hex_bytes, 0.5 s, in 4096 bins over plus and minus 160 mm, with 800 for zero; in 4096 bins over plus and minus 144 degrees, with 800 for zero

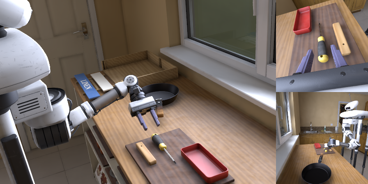R -28 674 1174, 32 56 -77, -93 2 -38, 46. Base. Camera 760, -5 40 91, 99 12 0

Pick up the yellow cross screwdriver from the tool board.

7767C89C27F5802808957800800800
